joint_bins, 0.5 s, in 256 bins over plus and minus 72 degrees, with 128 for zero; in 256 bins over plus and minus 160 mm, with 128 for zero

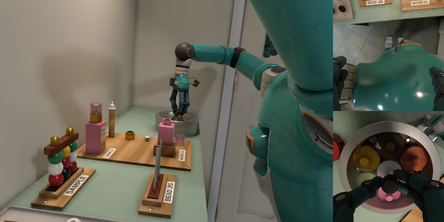R joints 111 96 -73 121 106 -88 -80, 430 -299 940, 2 2 -100, -66 75 0, 17, tips 0 -17 145, 12 15 146, -12 18 146. L joints 158 62 -53 121 -25 103 23, 175 96 1183, -1 1 -100, 0 -100 -1, 126, tips 0 75 145, 12 -74 147, -12 -74 147. Torso joints 385. Base. Camera 263 627 1154, 22 -95 -22, -97 -24 8

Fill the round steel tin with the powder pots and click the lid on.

125 128 127 128 125 131 128 3 128 128 128 128 128 128 128 128 128 128 128 128 128 128 128 128 255 128 128 128 128 128 128 128 128 128 128 128 128 128
